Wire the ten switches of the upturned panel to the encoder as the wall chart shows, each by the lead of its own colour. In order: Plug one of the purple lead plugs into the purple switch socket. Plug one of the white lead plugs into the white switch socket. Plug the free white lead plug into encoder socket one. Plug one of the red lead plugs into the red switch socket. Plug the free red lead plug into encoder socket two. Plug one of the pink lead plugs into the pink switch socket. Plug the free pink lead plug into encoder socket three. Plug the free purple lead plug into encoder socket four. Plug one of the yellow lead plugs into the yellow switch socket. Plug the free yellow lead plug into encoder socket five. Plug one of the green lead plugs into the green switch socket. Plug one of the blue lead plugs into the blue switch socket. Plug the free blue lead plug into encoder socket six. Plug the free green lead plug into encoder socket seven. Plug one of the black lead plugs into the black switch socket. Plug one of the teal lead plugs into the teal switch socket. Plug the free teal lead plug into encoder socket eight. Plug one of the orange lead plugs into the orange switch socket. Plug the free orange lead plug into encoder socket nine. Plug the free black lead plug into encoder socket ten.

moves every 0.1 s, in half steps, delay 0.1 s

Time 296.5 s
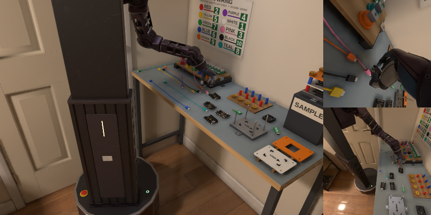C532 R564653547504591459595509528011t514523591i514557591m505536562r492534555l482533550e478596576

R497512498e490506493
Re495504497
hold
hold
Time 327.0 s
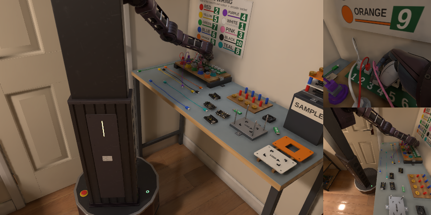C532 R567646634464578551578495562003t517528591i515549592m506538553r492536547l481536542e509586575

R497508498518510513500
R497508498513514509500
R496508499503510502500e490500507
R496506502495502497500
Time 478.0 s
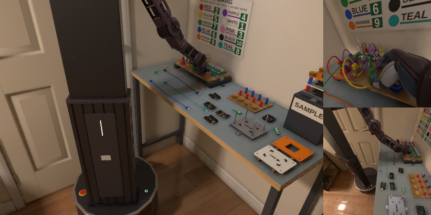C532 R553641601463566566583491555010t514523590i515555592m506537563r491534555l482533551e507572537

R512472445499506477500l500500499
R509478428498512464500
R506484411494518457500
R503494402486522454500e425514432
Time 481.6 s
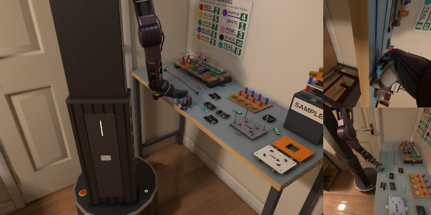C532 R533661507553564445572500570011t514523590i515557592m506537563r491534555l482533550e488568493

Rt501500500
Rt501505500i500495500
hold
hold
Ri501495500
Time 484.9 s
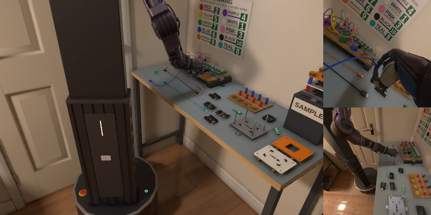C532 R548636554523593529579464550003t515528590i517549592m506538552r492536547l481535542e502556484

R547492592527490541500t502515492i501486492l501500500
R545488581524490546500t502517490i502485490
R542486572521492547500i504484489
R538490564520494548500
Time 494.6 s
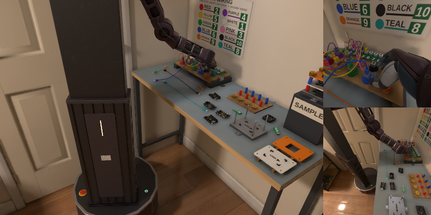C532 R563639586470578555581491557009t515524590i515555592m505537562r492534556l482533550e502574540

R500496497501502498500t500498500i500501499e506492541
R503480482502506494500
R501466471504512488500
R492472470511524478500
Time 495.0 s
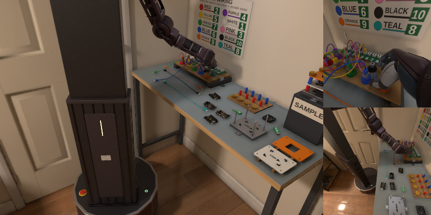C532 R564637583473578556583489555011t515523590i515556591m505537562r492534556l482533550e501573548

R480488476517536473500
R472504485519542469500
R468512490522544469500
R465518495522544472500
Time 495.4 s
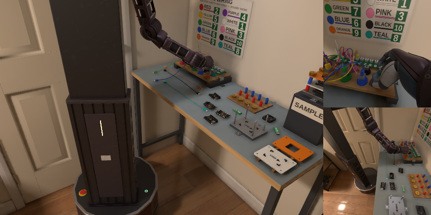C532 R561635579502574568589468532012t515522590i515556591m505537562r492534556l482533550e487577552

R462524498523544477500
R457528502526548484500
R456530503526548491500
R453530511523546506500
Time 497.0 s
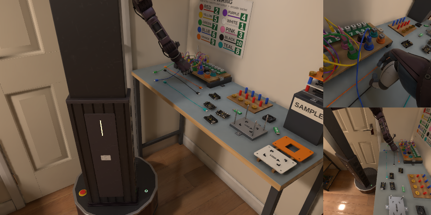C532 R535648588503588547584524450012t515522590i515556591m505537562r492534556l482533550e474553591

R474500509475506532500e522468521
R471500509476506527500e518476515
R465500507475508524500e508480513
R456500503473512520500e500484510
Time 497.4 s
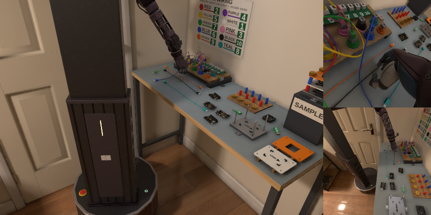C532 R529649590485594532575532442012t515522590i515556591m505537562r492534556l482533550e478547596

R452502503473514518500e487494505
R435504498470518511500e453512496
R410506493466526500500e420522488
R396508488468532487500e408522481
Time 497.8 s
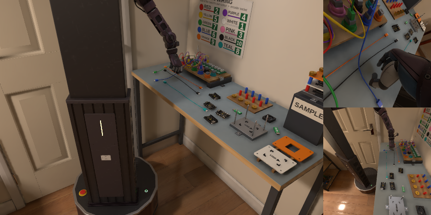C532 R517650590477596516564527428012t515522590i515556591m505537562r492534556l482533550e474546597

R404508486475534477500e420520478
R420512485481532475500e441522476
R436516489486528478500e461520475
R453520491493520483500e481520479
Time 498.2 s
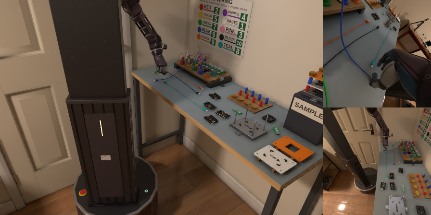C532 R499652587493600502549505413012t515522590i515556591m505537562r492534556l482533550e458550593

R464522492495512489500e494518484
R477518494499506494500e503512490
hold
hold
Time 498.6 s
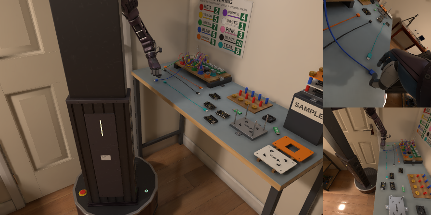C532 R493656586500600500542499409012t515522590i515556591m505537562r492534556l482533550e456553589

R500502500
R498514499502502501500
R500528497502504501500e531522488
R500530497e535524485
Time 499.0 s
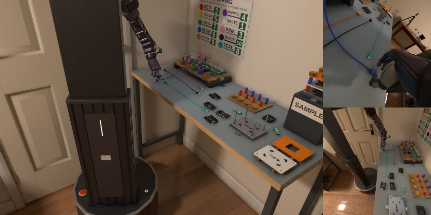C532 R493658586500600500541500409012t515522590i515556591m505537562r492534556l482533550e457554589

R500522500e528520488
R498514499e517514490
R498508499e512508494
R498504499e507504497
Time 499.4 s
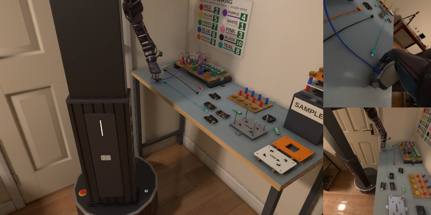C532 R494662586500600500540500409012t515522590i515556591m505537562r492534556l482533550e462558586

hold
hold
Rt500505500i500496501
hold
Ri500496501
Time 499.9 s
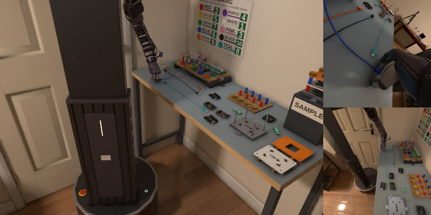C532 R494663586500600500540500409011t515523590i515556591m505537562r492534556l482533550e463559586

Ri501495500
Rt500501500i501495500
Rt500501500
Rt500501499i500498499
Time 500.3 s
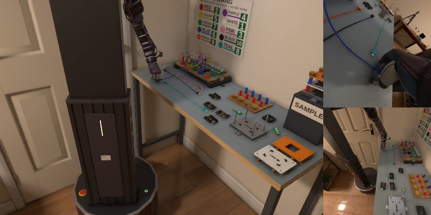C532 R494663586500600500540501409004t515527591i516550592m505537562r492534556l482533550e463559586

Rt501508495i501492495m500500498r500500498l500501499
Rt502515491i503486491m500500497l501500498
Rt502516491i503485490r500500497
Rt502517491i504483490m500500497l501500498
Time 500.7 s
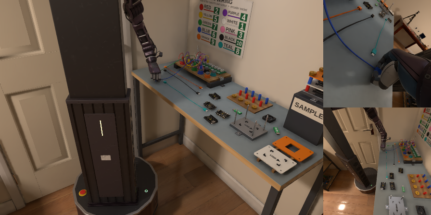C532 R494663586500600500540501409003t515527590i515549591m505537560r492534554l482533549e463559586

Rr500500498l501500498
Rt502518490m500500497r500500498
Rr500500498l500500498
hold
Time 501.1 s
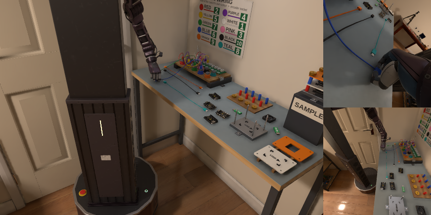C532 R494663586500600500540500409003t515527590i515549592m505537557r492534552l483533546e463559586

Rm500500498r499500498l500500498
R503492500498498499500
R511478498496494499500m500500498r500500498l500501498e498480520
R529462494491490499500e504468532
R551454490487484498500e513466534
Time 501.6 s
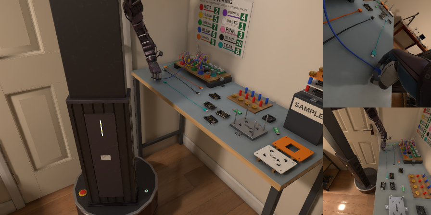C532 R495661585500600499542499409003t515528590i515549592m505537555r492533549l482533544e463557587

R573452480482476497500i504483488m500501499r500501499l500501499e519472525
R591454464481468496500e523480519
R600462446483462496500e522488511
R598476424487458494500e511504498
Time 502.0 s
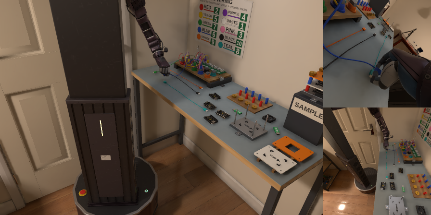C532 R509652581502599489556489418003t515528590i515549592m505538553r492534548l482535543e466551593

R589488409492452494500r499501499
R579500399496448495500
R568508396502446497500
R560514398506446499500
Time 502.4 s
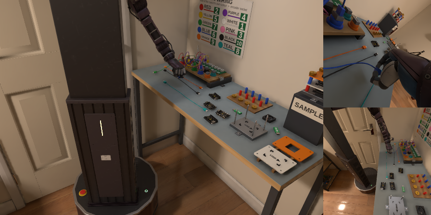C532 R528649565510598484578483440003t515528590i515549592m505538553r491535547l482535543e467555590

R553520400506446502500e499570418
R547522409507446505500e517564417
R543522422507446507500e539552424
R538522436506448512500e544546424
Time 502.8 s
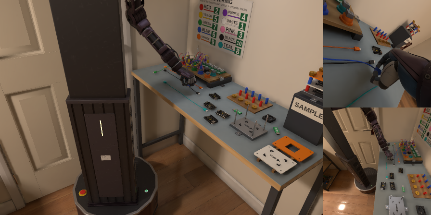C532 R539653546512599492595486472003t515528590i515548592m505538553r491535547l482535543e468567576

R529524452507454515500e540538423
R520524468506460516500
R514524480505468513500
R507526490503480510500
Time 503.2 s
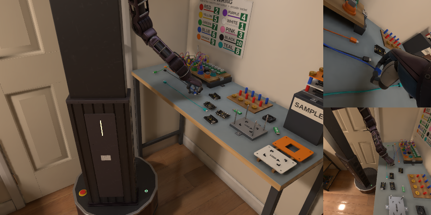C532 R545658535504600498600496504003t515528590i515548592m505538553r491535547l482535543e476575561

R501522496501490506500
R500510500
R500502500500498500500
hold
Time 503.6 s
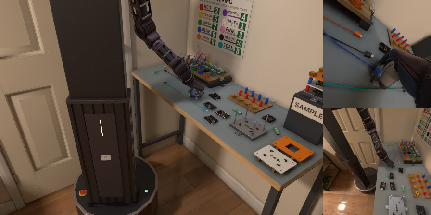C532 R546662534499600500599501514003t515528591i515548592m505538553r491535547l482535543e479577555

hold
Rt501514493i503487492r500501500
Rt500505498i501495498
Rt500499500i500501500r500499500
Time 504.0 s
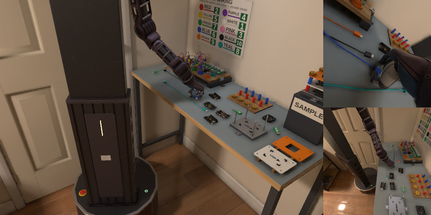C532 R547662534499600500599501515003t515527591i515549592m505538553r491536547l482535543e479577555

Rt500497500i500503500r500499500
Rt500494501i499505500
Rt500493500i499508499m500499504r500500503l500500502
Rt499497500i499506500m500499506r500499503l500499503
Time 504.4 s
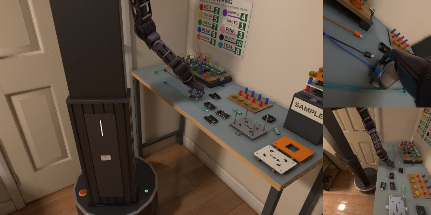C532 R547662534499600500599501515009t515523591i515552592m505538553r491535547l482535543e479577555

Ri500503499m500499506r500499506l500498505
R497498500t500502500m500500505l500499503
R497492500m500500504r500499503
R497484500r500500502l501500501
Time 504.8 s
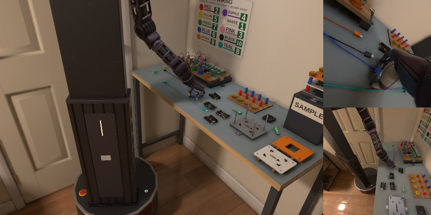C532 R546662534499600500599501515012t514522591i515557591m505537560r492534553l482533547e479577555

R497478500r500500502l501500501
R497476500e487500508
R499476502l500500501e485500504
R497478500l500500501e486500502
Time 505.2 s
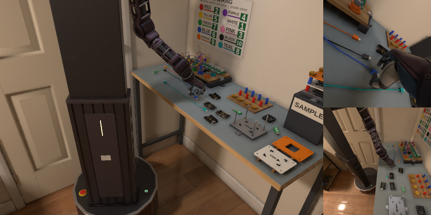C532 R546658534499600500599501515011t515523591i515557591m505537562r492533555l482533548e478576557

R500486500501502498500l500500501e493500503
R498494499l500500501
hold
hold
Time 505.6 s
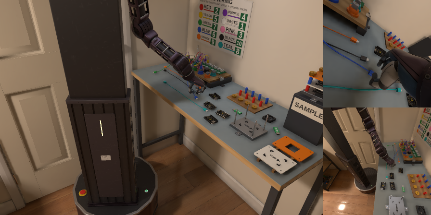C532 R546655534500600500599500514011t515523591i515557591m505537562r492533555l482533549e476577558

hold
R500482503500496497500
R502466504499490492500
R507460507497480480500e479500502
R513468509495474469500e483502496
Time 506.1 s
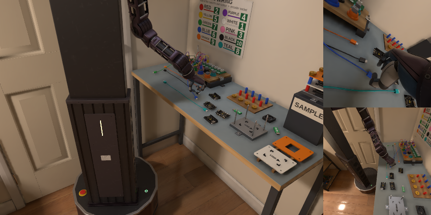C532 R547652534502600500599498517011t515523591i515557591m505537562r492533555l482533549e474576558

R518484513491472461500e489502492
R522500511484476457500e494504488
R517510507473490462500e499498504
R510514503464506467500e504492525
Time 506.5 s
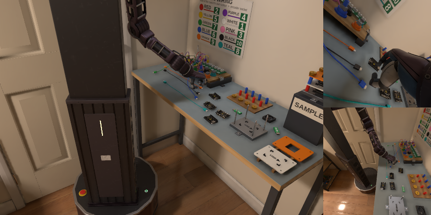C532 R551648536527596496591476535011t515523591i515557591m505537562r492533555l482533550e471577557

R501512498457520477500e509484543
R495510494455528488500e508482540
R490508493457532499500e513480541
R490506493462532505500
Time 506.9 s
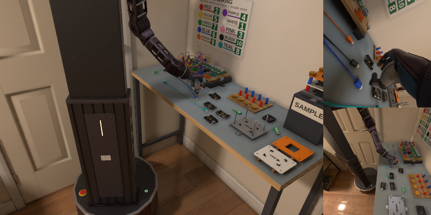C532 R553650535540585467590470533011t515523591i515557591m505537562r492533555l482533550e472574563

R487504494464528509500e553468553
R488500496465524512500e544474538
R485500497465520515500e528482522
R481502499466514520500e518490513
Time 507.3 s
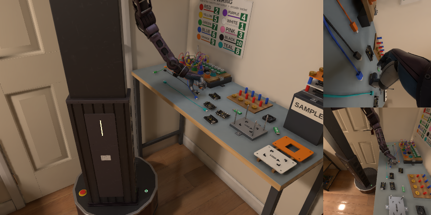C532 R551651533527575440596482520011t515523591i515557591m505537562r492533555l482533550e480569572

R478508499471508524500e515494506
R484516501482500519500e513502492
R492522501490498510500e512508484
hold
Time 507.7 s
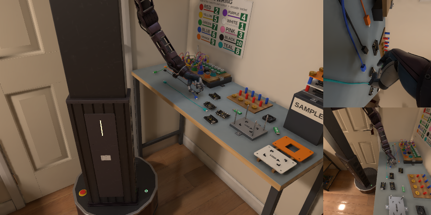C532 R547653533513566426599498516011t515523591i515557591m505537562r492533555l482533550e482568573

hold
R497500500
R497500500
hold
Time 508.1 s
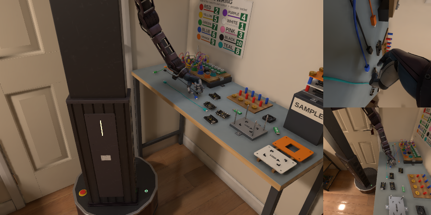C532 R547655533513565425599500517011t515523591i515557591m505537562r492533555l482533550e483569572

R500510500
R498524499
R500530497
R500524497
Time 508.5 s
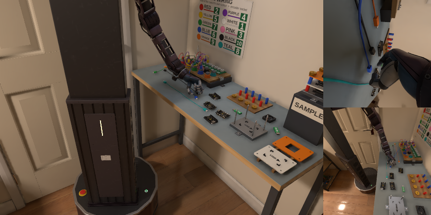C532 R546657533513564425599500517011t515523591i515557591m505537562r492533555l482533550e485570569

R498516499
R497510500
hold
hold
